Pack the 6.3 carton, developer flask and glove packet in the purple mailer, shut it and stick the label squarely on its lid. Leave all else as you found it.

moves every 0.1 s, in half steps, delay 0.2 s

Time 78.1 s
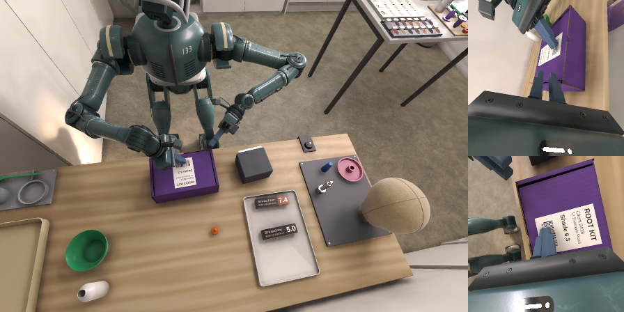C564 R471693336549586510521499402000e382671365 L499682349442529424492591541012e583661444

L516496498
hold
hold
hold
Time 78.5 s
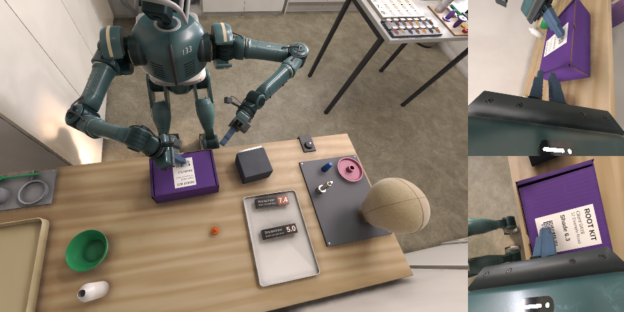C564 R471693336550586510521499402000e382672365 L505681349442529424492591541012e584658449

hold
R498480500 L502494500500500502538
R490450500502500502540 L506488502
R468430504 L512482504500500500500
R442434507 L514480504
R426440507 L514478502
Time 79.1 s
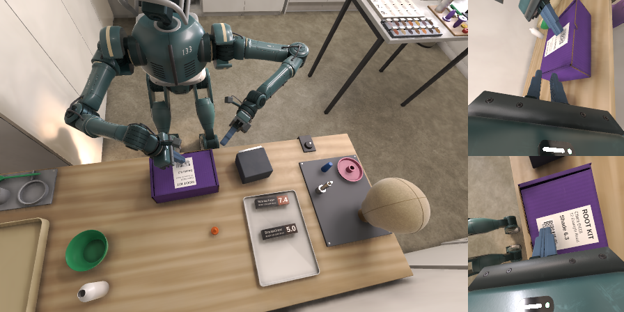C564 R470688336549587511521500402004e383669364 L505680349442529424491591541022e584658450

R422446509 L514480502
R428450509 L512482502
R438458507 L508486502
R462474505 L504492502
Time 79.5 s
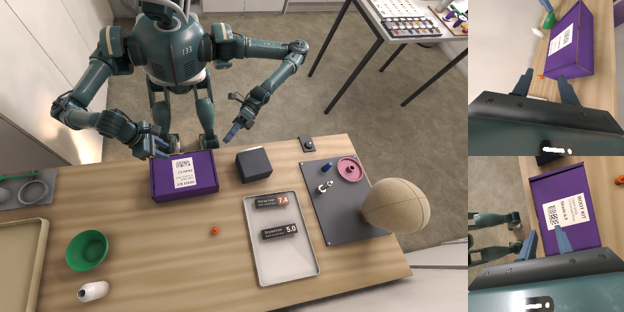C564 R456675338549587510521500402040e373664366 L508675350442529424492591541050e585657452

hold
hold
L500500500
hold
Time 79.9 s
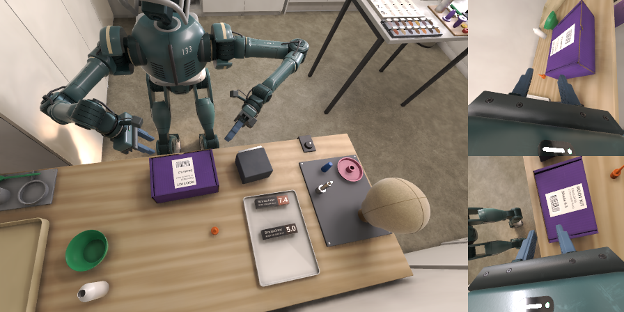C564 R448669339549587511521500402040e368662368 L509673350442529424492591541050e585657453

hold
hold
hold
hold
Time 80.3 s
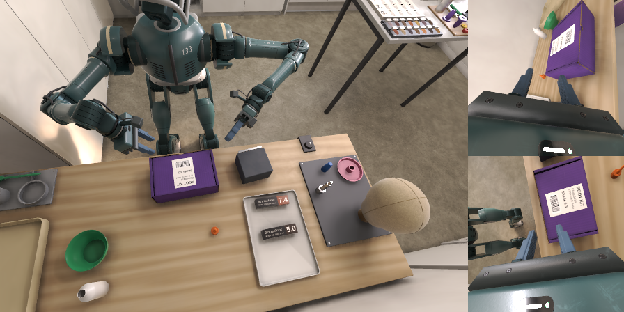C564 R448669339549587511521500402040e368662368 L509673350442529424492591541050e585657453

hold
hold
hold
hold
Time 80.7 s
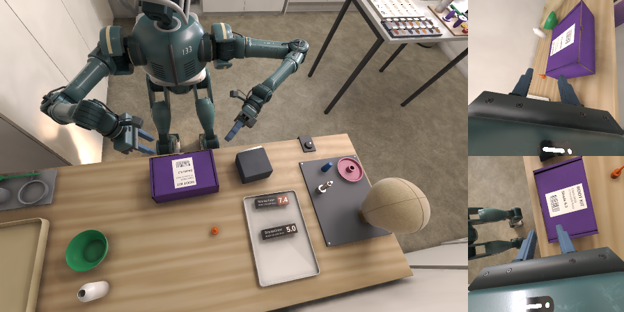C564 R448669338549587511521500402040e368662368 L509673350442529424492591541050e585657454

done
